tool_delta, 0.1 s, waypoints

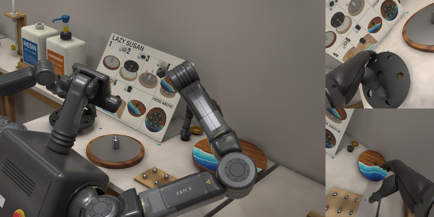R 158 704 1293, 0 100 0, 73 0 69, 96, tips 15 -12 123, 21 106 124, 4 106 125, -13 107 122, -28 104 102. L -254 860 1582, 0 100 0, -85 0 -53, 96, tips 17 24 117, 22 -119 117, 4 -118 119, -12 -113 118, -28 -109 99. Camera 890, 3 45 89, 100 -7 0

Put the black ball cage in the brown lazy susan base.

R500500501500500500500 L524494450500500499500t495493502i498521507m501510502r501508503
